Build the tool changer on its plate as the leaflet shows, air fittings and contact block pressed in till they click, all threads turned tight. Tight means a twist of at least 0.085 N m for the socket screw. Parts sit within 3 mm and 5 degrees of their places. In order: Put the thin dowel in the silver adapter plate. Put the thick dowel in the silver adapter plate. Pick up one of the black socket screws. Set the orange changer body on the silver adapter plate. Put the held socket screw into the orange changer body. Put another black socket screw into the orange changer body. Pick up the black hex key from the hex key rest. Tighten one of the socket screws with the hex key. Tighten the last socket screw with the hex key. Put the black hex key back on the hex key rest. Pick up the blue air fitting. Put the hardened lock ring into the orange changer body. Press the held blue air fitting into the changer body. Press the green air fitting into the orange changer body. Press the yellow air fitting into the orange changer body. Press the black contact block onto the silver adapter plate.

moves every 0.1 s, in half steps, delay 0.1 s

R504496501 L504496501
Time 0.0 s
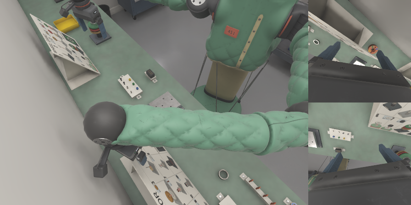C558 R423626423500600500414500551110e433622538 L470634287500600500414500551110e594607297

B495502500
B485506500
B477510500
B477510500
B485506501
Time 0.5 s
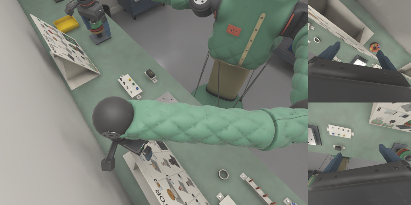C558 R431625429500600500414500551110e440621544 L478633293500600500414500551110e602607301

hold
hold
hold
R503496503
hold
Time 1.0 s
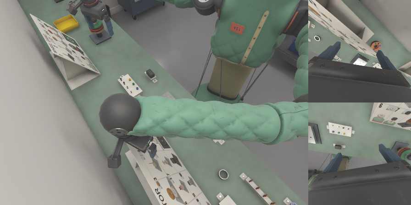C558 R430627428501600500414501551110e440623543 L477634292500600501414499551109e602607303

hold
hold
hold
hold
L504498501500500500500
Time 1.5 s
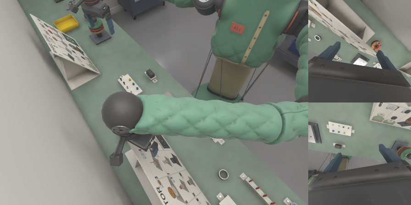C558 R431626429500600500414500551110e441622544 L478634293500600500414500551110e602607303

R506498500500500500460
R513512487500504500460
R520534469500508500460
R529554452500512500460
R535564441500516500460
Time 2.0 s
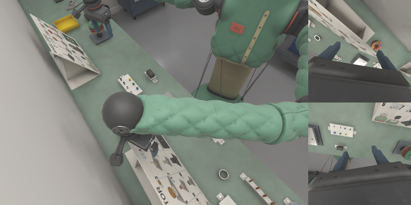C558 R434633423501600500417500555070e438628538 L478634293500600500414500551110e602607303

R538568438499516501460e477562436
R538568438499516501469e481550443
R539568440500516500500e482544442
R538568438500516500500e484540440
R536568440499516501500e487546438
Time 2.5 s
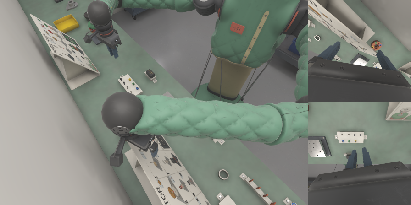C558 R443653406500600501426500567018e433640524 L478634293500600500414500551110e603607303

R536568440499516501500e488552436
R536568440500516500500e488542439
R535566438500516500500e489536440
R532566444499514501500
R532566449499512501500
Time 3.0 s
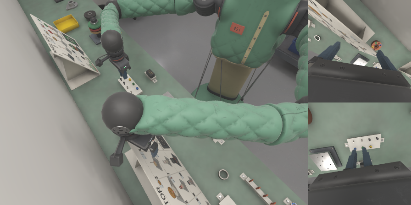C558 R451670391500600501436499577018e431648512 L478634293500600500414500551110e603607303

R526562461499510499500
R517550475499508499500
R510530487
R504508496
hold
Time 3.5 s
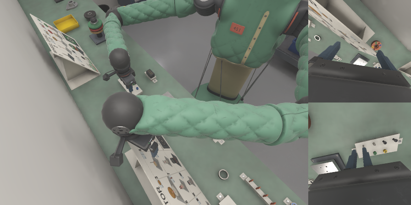C558 R455683383500600500441500581018e431656503 L478634293500600500414500551110e603607303

hold
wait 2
R504494501
R506492503
hold
hold
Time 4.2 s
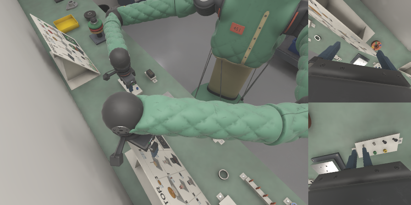C558 R456683383500600500441500581018e431656504 L478634293500600500414500551110e602607303

hold
R501512507
R498530516
R498536518
R500532514500500503500
R501530507
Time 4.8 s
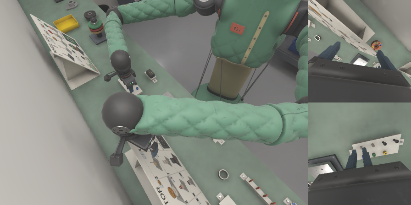C558 R455688386500600500441500581018e432656508 L478634293500600500414500551110e602607303

R503528503500500500500
R501518501
R501506501
hold
hold
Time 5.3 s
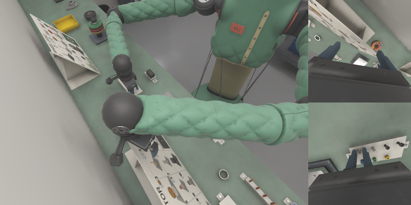C558 R455695387500600500441500581018e432657510 L478634293500600500414500551110e602607303

R503496500500500500482
hold
hold
hold
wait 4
R504478501
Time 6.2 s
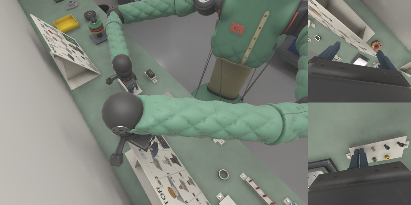C558 R455695387500600500441500581004e432657510 L478634293500600500414500551110e602607303

R506456500
R517434495
R533424485
R554434472
R574452461
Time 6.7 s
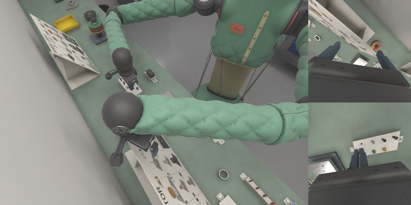C558 R459681385500600500441500581004e431657501 L479634293500600500414500551110e603607303

R587472454e493506409
R590488454e488472419
R594494453e488460419
R594496453e494470414
R590498454e500484414
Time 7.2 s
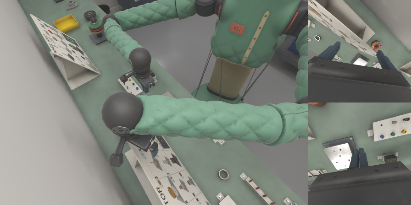C558 R480677373499600500441499581004e429653483 L478634293500600501414500551110e602607303

R588500456e502482414
R585506456e507486412
R578512460e512504418
R561524471
R540532481
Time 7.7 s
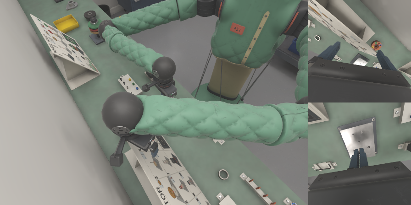C558 R504679360499600500441499581004e431650457 L478634293500600500414500551110e602607303

R520522492
R507504499
hold
hold
R504500501
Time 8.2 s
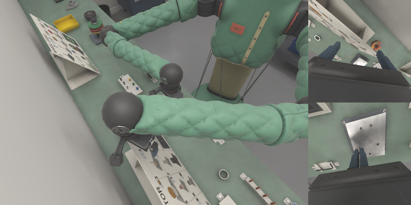C558 R508683359500600500441500581004e431652455 L478634293500600500414500551110e602607303

R503502503
R503506503
R501506501
R503506500
R503506500
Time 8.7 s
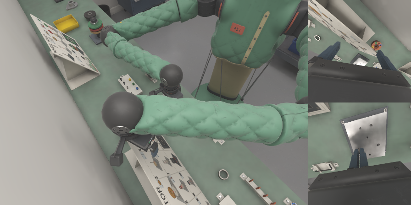C558 R508685359500600500441500581004e431652455 L478634293500600500414500551110e602607303

R503508500
R503506500
R503506500
R504506501
R504504501
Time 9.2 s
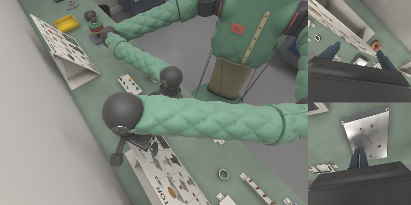C558 R508688359500600500441500581004e432653456 L478634293500600500414500551110e602607303

hold
hold
R503498500500500500514
hold
hold
hold
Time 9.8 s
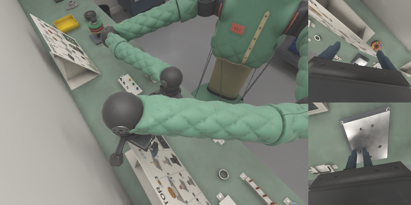C558 R508688359500600500441500581018e432654456 L478634293500600500414500551110e602607303

R501486501
R500468503
R483458514 L504504516500496500495
R453462532 L505518545500488500500
R429474547 L506536575499480499500
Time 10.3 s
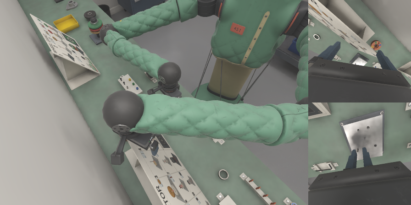C558 R503681362500600500441500581018e430650461 L479634297498600501412498547105e603607302

R416486557 L507554593499476496500
R409494558 L510574602499474493500
R405498557 L510594608500474489500
R519500488 L503500494501500499500
L503498497500500497500
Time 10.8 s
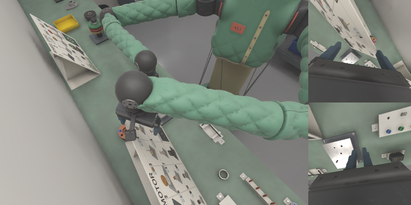C558 R482680375500600500442500581018e427645484 L478635308491600501406491533105e606610300

hold
L506494506
hold
hold
R504496499
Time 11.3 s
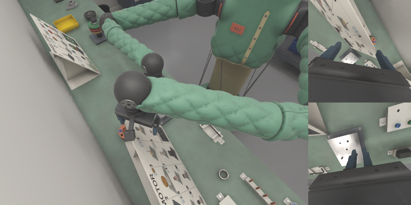C558 R490680370500600500441500581018e428648477 L478635308492600500406492533105e606610301

R500496500 L506494497
R477496514 L504480499
R453496532 L507464504500500500460
R433496546e498482581 L521466524497506500460
R424498551e500476586 L539484543493512501460
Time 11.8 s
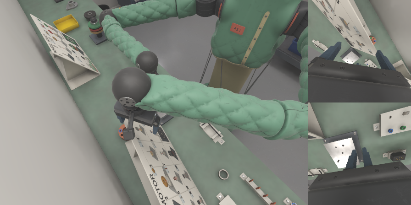C558 R483680374500600500441500581018e428646483 L479631308493600500406493534097e605608301

R420496553 L556508557491516503460
R420498550 L567528563493520501460
R422500546 L561548560492522500460
R422506546 L547568554490522501460
R427518546 L531588543491520503465
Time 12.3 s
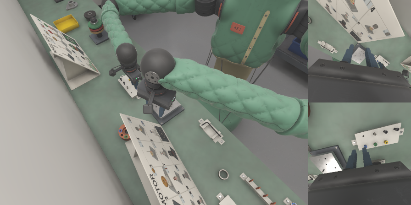C558 R461680388500600500441500581018e429639507 L493637324490599493414495550024e616610296

R440530539 L515598530493518501500
R466538522 L505600520494516500500
R487544510 L504602516494516500500
R499542501 L504604516493516501500
R503536500 L504600516493516501500
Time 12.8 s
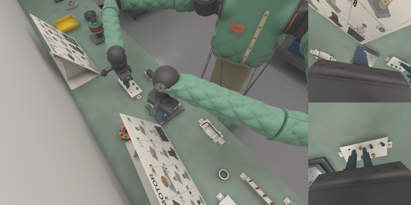C558 R449690395500600500441500581018e432638519 L496665331488599488423498564000e620623293

R504520501 L504586516496512501500
R503508503500500500482 L503572511496508501500
L503556506
L503544503
L503522500
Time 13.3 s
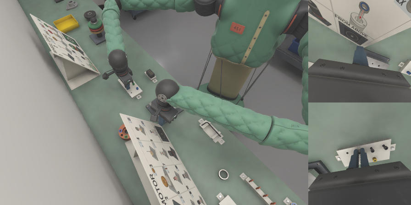C558 R449695395500600500441500581007e432639520 L496687333486598485428501570000e620634293

L503506500
hold
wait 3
L506494500
hold
hold
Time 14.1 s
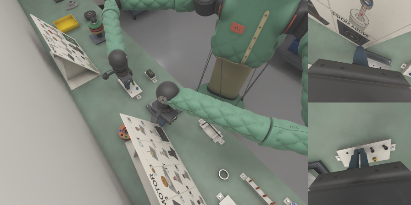C558 R449695395500600501441499581006e432639520 L496688333486598485428501570000e621635293

hold
L501496499
L499496496
L497496491
L497498491
L497498491
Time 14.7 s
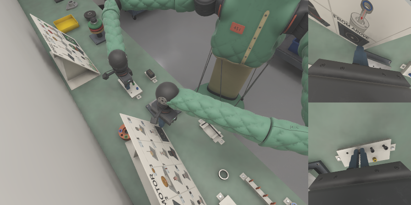C558 R449695395500600501441499581006e432639520 L495687332486598485428501570000e621635293

L497496491
L497496491
L497496491
L497498491
L496498490
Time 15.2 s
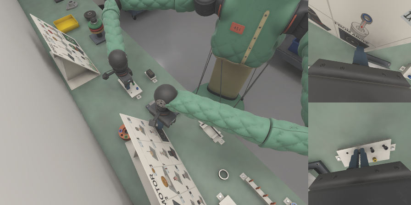C558 R449695395500600501441499581006e432639520 L494687329486598485428501570000e620635294

L496500490
L499498490
L499498490
L496500490
L496500490
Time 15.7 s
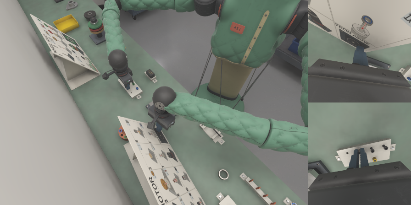C558 R449695395500600501441499581006e432639520 L492687327486598485428500570000e620635294

L497498491
L497498491
L496498490
L496498490
L499498490
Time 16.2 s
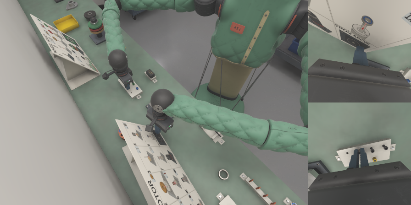C558 R449695395500600501441499581006e432639519 L491687324486598485428500570000e619634294

L499498490
L497498491
L497498491
L496498490
L497500489
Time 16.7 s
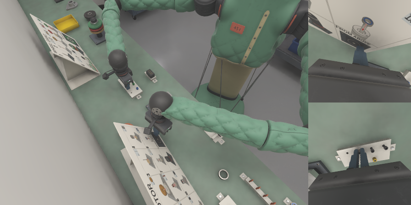C558 R449695395500600501441499581006e432639519 L489687322486598485428500570000e619634294

L497498491500500503500
L499498490
L499498490
L497498491
L496498490
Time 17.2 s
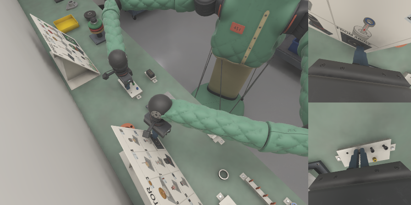C558 R449695395500600501441499581006e432639519 L488688319485598485428500570000e619635294

L497500491
hold
hold
L515484521503496497500
L528470543504490496540
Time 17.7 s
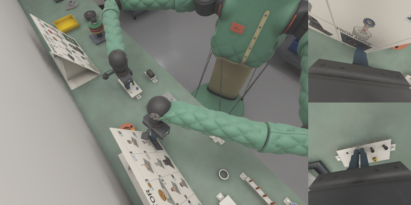C558 R449695395500600501441499581006e432639520 L487688318485598485428500570000e618634294

L528460557506482494540
L516464560509472494540
L487476558511454494540e445510523
L460488553513436496540e420520536
L447492552516428496540
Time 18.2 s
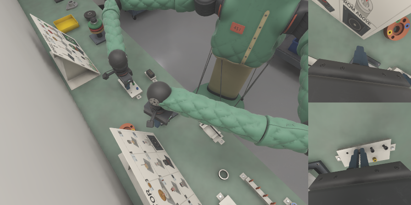C558 R449695395500600501441499581006e432639520 L490680331492599489414499551000e614632296

R504492499 L446492547514426497540
R504474499 L444494540511426497540
R507450496 L442494529509426497540
R523426489 L438502505506428500525
R543418481 L434510484503430500500
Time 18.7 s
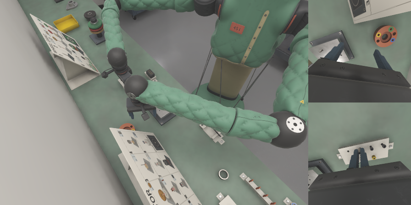C558 R449690394500600500441500581006e432638519 L474679342500600499401500484101e595636306

R568434470e485504445 L435516465501442501500
R588456459e484510421 L438520454500458503500
R598476455 L451520450499478501500
R601490455 L465518456499492501500
R601496455 L481508474
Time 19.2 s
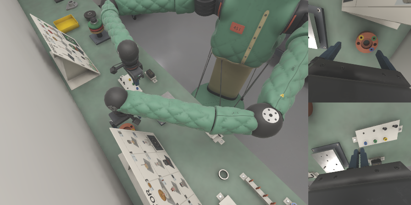C558 R468676386500600500441500581006e428639503 L457684333501600501419501442106e582637315

R604498455 L496500490
R597504456
R592514460e504526410
R570528468
R544534479
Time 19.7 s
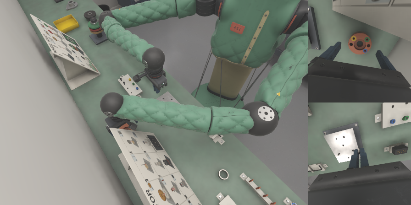C558 R493678374500600501441499581006e428646477 L454686330500600501419500441106e580637316

R523524492
R510506499
hold
hold
hold
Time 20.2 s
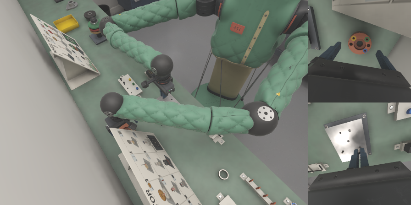C558 R499683371500600500441500581006e429650471 L454686330500600500419500441106e581637316

hold
hold
R500502503
R500506503
R501506501
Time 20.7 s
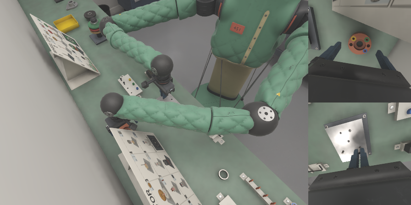C558 R499684371500600500441500581006e429650472 L454686329500600500419500441106e580637316

R503506500
R503506500
R501506501
R501506501
R503506500499500501500
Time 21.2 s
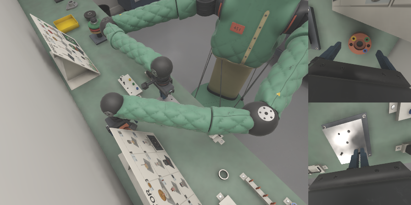C558 R499686371500600500441500581006e429651472 L454686329500600500419500441106e580637316

R503506500
R503506500
R501504501
hold
hold
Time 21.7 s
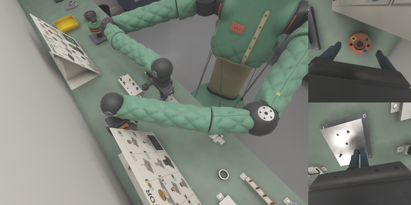C558 R499688371500600500441500581006e429652473 L454686329500600500419500441106e580637316

hold
R503496500
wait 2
R501498501500500500514 L501514501
R501494501 L501530501
R501478501 L501536501
R494460506 L501532501
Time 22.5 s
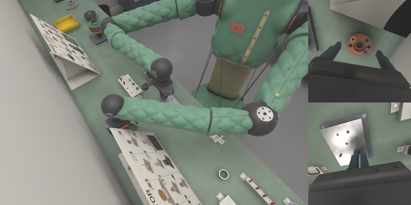C558 R499688371500600500441500581008e429652473 L454690329500600500419500441106e580639317

R467454521 L503530503
R439460537 L504526501
R417474550 L504516501
R406486555 L503506500
R405494557
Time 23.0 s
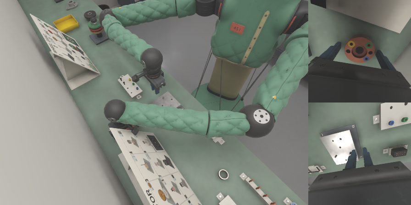C558 R484679379500600500441500581020e428644493 L454698330500600500419500441106e580643317

R407496554 L503498500
R407496554
R409498553
R409504553
R417512550
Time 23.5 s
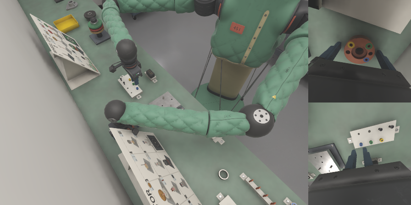C558 R460679393500600500441500581020e431638514 L454698329500600500419500441106e581643317

R433528540
R450544529
R476550515
R493542504
R501526501
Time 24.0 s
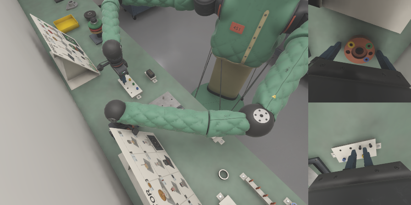C558 R444688402500600500441500581020e434634528 L454698329500600500419500441106e581643317

hold
R504498501
hold
R503498500500500500480
hold
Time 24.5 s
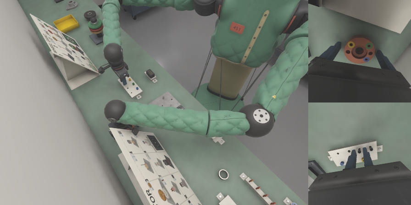C558 R444692402500600500441500581020e434635528 L454698329500600500419500441106e581643317

hold
hold
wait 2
L503496500500500500460
L503496500500500500460
L503496503499500501460
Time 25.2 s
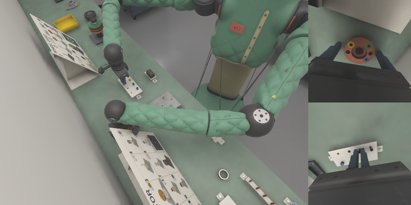C558 R444692402500600500441500581008e434635528 L454698329500600500419500441100e581643317

L503496503499500501460
L503496503500500500490
L503496500500500500490
L503496500500500500490
hold
